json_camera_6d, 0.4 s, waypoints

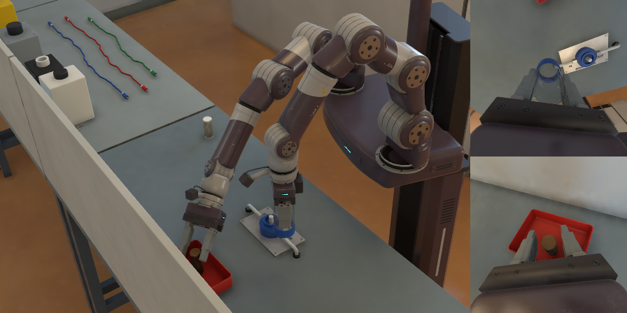R -105 244 1649, -29 93 -23, -91 -20 36, 48. L 117 142 1589, 6 79 61, -4 -61 79, 50. Base. Camera 2082, -7 -79 -60
{"right": {"position": [-0.105, 0.244, 1.649], "rotation": [-0.285, -0.312, -0.906, -0.914, -0.197, 0.355], "gripper": 0.048}, "left": {"position": [0.117, 0.142, 1.589], "rotation": [-0.997, 0.071, 0.003, -0.041, -0.606, 0.795], "gripper": 0.050}, "base": [0.000, 0.000, 0.000]}

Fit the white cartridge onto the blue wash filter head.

{"right": {"position": [-0.100, 0.162, 1.678], "rotation": [-0.362, -0.292, -0.885, -0.867, -0.244, 0.435], "gripper": 0.048}, "left": {"position": [0.117, 0.141, 1.589], "rotation": [-0.998, 0.070, 0.002, -0.041, -0.605, 0.795], "gripper": 0.040}, "base": [0.000, 0.000, 0.000]}
